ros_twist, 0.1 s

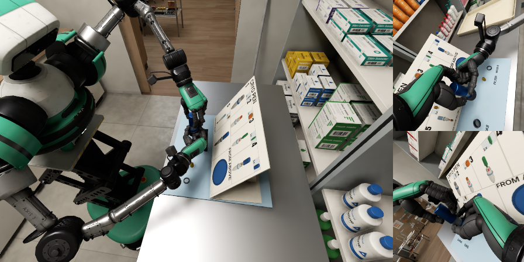R 502 68 164, -29 95 -7, 96 29 1, 10, tips 15 29 124, 15 64 125, 6 45 63, -10 43 56, -22 42 51. L 499 73 202, -1 0 -100, -70 72 0, 37, tips 15 -21 125, 24 -73 125, 7 -73 126, -10 -40 66, -22 -39 59. Base. Camera 591 -394 704, -11 63 -77, 99 13 -3

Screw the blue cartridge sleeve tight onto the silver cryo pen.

right_twist: {linear: {x: 0.000, y: 0.000, z: 0.000}, angular: {x: 0.00, y: 0.00, z: 0.00}}
right_gripper: {position: 0.000}
right_thumb: {thumb_x: 0.000, thumb_y: 0.000, thumb_z: 0.000}
right_index: {index_x: 0.000, index_y: 0.000, index_z: 0.000}
right_middle: {middle_x: 0.000, middle_y: 0.000, middle_z: 0.000}
right_ring: {ring_x: 0.000, ring_y: 0.000, ring_z: 0.000}
right_little: {little_x: 0.000, little_y: 0.000, little_z: 0.000}
left_twist: {linear: {x: -0.004, y: 0.005, z: -0.003}, angular: {x: 0.03, y: 0.01, z: 1.40}}
left_gripper: {position: 0.037}
left_thumb: {thumb_x: 0.000, thumb_y: 0.000, thumb_z: 0.000}
left_index: {index_x: 0.000, index_y: 0.000, index_z: 0.000}
left_middle: {middle_x: 0.000, middle_y: 0.000, middle_z: 0.000}
left_ring: {ring_x: 0.000, ring_y: 0.000, ring_z: 0.000}
left_little: {little_x: 0.000, little_y: 0.000, little_z: 0.000}
cmd_vel: {linear: {x: 0.000, y: 0.000}, angular: {z: 0.00}}
